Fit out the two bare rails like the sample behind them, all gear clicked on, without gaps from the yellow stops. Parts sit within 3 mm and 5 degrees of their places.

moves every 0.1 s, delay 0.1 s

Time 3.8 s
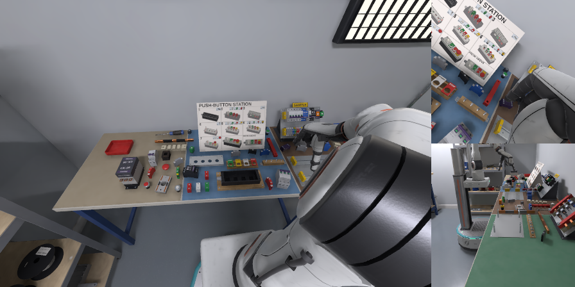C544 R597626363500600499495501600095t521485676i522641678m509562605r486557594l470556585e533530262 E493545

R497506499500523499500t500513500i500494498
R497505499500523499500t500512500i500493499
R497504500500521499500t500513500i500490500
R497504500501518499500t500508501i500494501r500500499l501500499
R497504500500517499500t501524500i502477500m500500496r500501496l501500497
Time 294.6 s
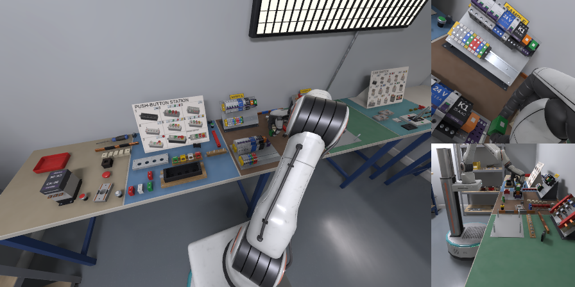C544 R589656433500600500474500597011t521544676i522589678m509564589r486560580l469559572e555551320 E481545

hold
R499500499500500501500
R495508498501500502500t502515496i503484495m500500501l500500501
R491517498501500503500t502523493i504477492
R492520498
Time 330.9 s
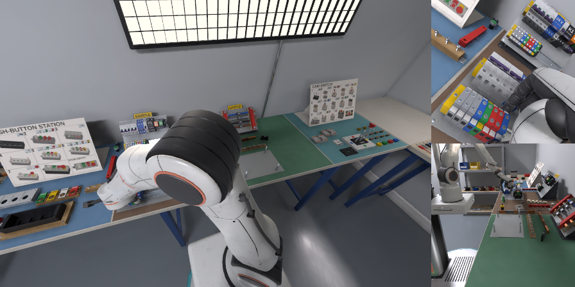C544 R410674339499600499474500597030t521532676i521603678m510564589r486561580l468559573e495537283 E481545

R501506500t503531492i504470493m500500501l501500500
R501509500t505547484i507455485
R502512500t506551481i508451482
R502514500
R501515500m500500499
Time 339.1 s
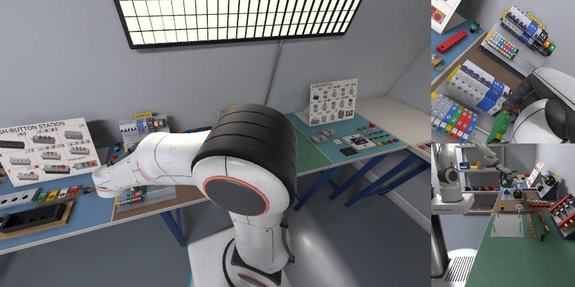C544 R418658340502600500477500597031t521531676i521604678m509564589r485560580l469560572e509532278 E481545

R499520499
hold
hold
hold
R498507500500500504500t501513498i501488498r500501500
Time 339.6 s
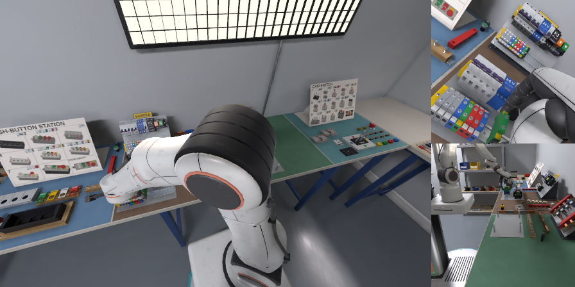C544 R417665340501600500474500597031t521531676i521603678m509564589r485560580l469560572e504534280 E481545

R494515500499500507500t501521496i502480496m500500501l501499501
R495517500499500506500t502525495i503476495
R497514499t502525494i503475494m501500500
R499511499500500502500t502525494m500500499l500501500
R500507500r500501499
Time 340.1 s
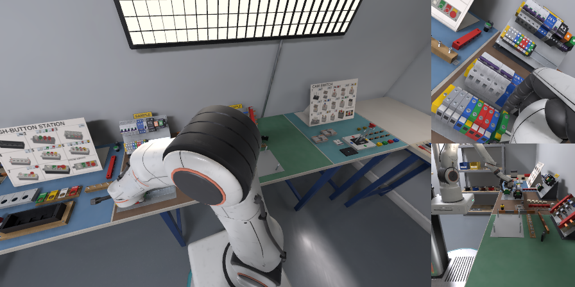C544 R414672340493600499474499596030t521532676i521603678m509564590r486560580l469559573e500535282 E481545

R500505500
R499506500
hold
hold
R501507501t503532492i504471493
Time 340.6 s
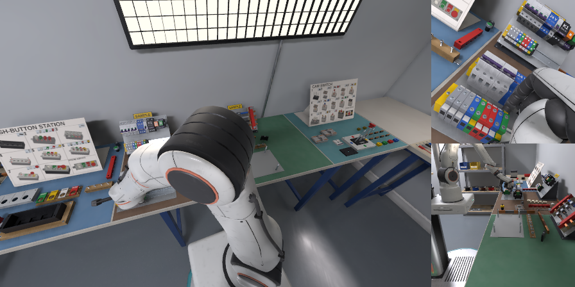C544 R413674340492600499474499596030t521532676i521602677m509564589r486561580l469560573e498536283 E481545

R501510501t505547484i507456485m500500501l501499500
R502513501t505551482i507453483
R501515501t506551481i507452482
R499516501m500500499
R499514501t505551481
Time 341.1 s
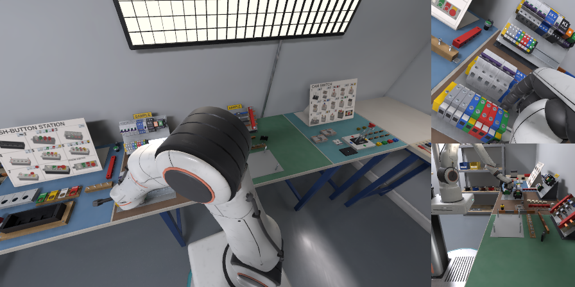C544 R412675340491600499474498597029t519532676i522601677m509564590r486561580l469559572e497536284 E481545

hold
hold
R505508501
R505503501
R505500501
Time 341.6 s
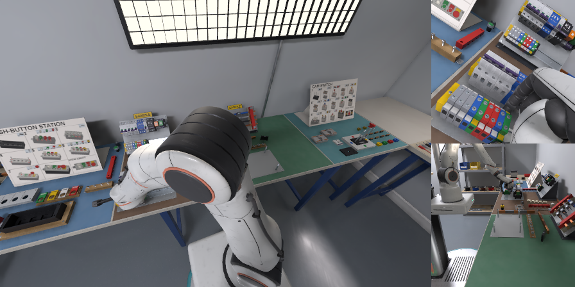C544 R412675340491600499473498596030t518531676i520601677m509564589r486561580l469559572e498536283 E481545

R505497501
hold
R505497502
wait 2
R504498501t503528493i504475494
R504499501t499500500i500499500
Rt500499500i500501500
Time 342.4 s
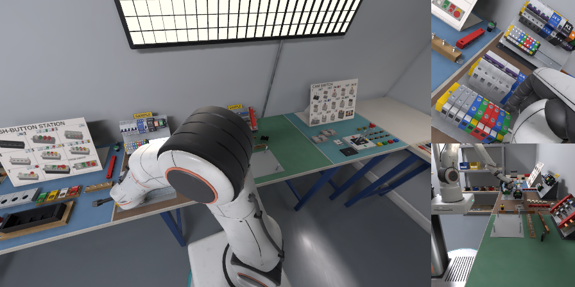C544 R413674340492600499472498596031t519531676i520601677m509564589r486561580l469559572e499536283 E481545

Rt500499500i499501500
Rt500499500i500502500
R502498501t500498500i500502500
R501493500t500492499i500508500m500499506r500497504l500500503
R501486500500500499500t501493500i500507501m500499508r500496505l500499505
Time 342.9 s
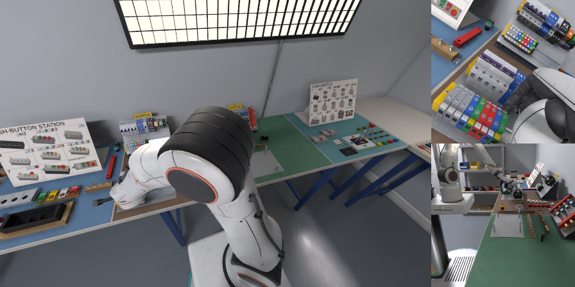C544 R414674340492600499474499597036t519527677i520605677m509564589r486561580l469559572e499536283 E481545

R500475500500500497500t502497500i501503501m500499508r500497509l501496506
R500466500501500496500t502502500i501498500m500500509r500499505l501497507
R500464499500500495500t501503500i501498500m500500508r500500504l500500504
R500468499500500495500m500499506r500500503l500501504
R500482499m500499503r500500503l501500503
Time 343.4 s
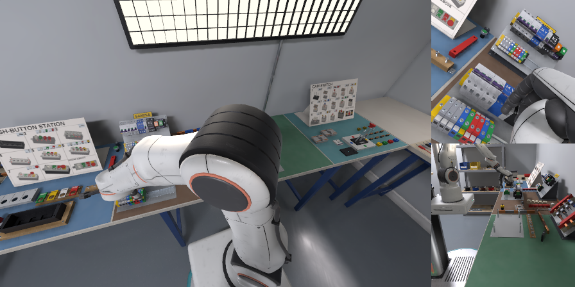C544 R414659340498600500474499597041t521524676i521609678m509562603r486557589l469556581e506533280 E481545

Rr500500503l501500502
R501500500m500500501r500500503l501499501
Rl501499501
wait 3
R501500501
hold
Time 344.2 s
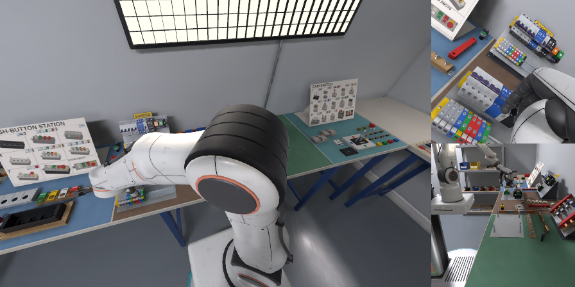C544 R414656340500600500474500597040t521524676i521609678m509562605r486557593l470555585e507533279 E481545

hold
hold
R518499510500505500500t500505500i500495500
R536499521500511500500t501512499i501488499m500500498r500500499l500500499
R549499529500516500500t500502500i500498500m500501500r500500501l500501500
R552499531500517500500t500507499i500492499m500500499r499500500
